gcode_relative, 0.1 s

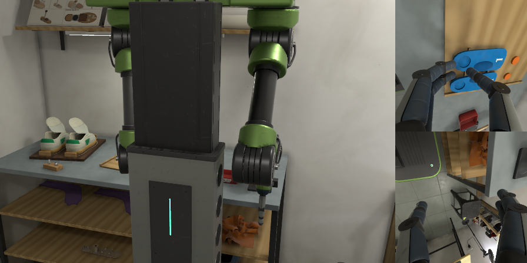R 180 -221 861, 37 0 -93, 93 0 37, 126, tips 0 -75 146, 12 74 147, -12 74 147. L 438 300 868, 31 -3 -95, 95 -9 31, 19, tips 0 19 145, 12 -17 147, -12 -17 147. Base. Camera -1051 -329 1498, 92 27 -29, 28 -96 1

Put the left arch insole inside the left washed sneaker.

T2 G91 G1 X0.1 Y0.0 Z-8.2 A0.0 B0.0 C0.0 S18.9
